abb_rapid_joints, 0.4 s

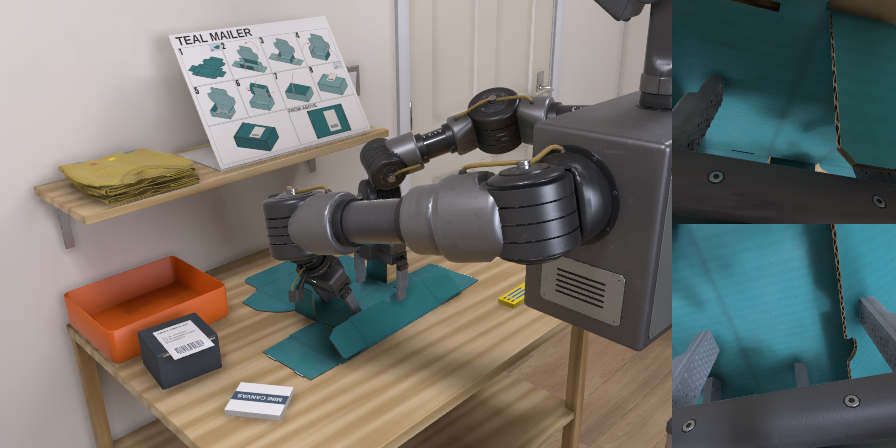R joints 90 -15 -119 48 -67 18 64, 593 30 51, 2 1 -100, -100 -6 -2, 110. L joints 77 18 -94 57 -57 14 44, 638 107 18, 3 -47 -88, 100 6 0, 89. Torso joints 734. Camera -368 898 714, 73 -57 -37, -63 -77 -6
T_ROB_R: MoveAbsJ [90.0,-14.9,-118.9,47.8,-66.7,18.2,63.5], vmax, fine, tool0;
T_ROB_R: g_MoveTo 110.0;
T_ROB_L: MoveAbsJ [76.6,18.2,-94.0,57.4,-57.3,14.3,43.5], vmax, fine, tool0;
T_ROB_L: g_MoveTo 88.8;
Set_torso [734.4];

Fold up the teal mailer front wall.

T_ROB_R: MoveAbsJ [85.8,-18.3,-123.6,38.0,-64.1,20.5,59.7], vmax, fine, tool0;
T_ROB_L: MoveAbsJ [76.0,17.2,-94.8,55.5,-56.9,14.9,42.6], vmax, fine, tool0;
T_ROB_L: g_MoveTo 89.8;
Set_torso [732.9];
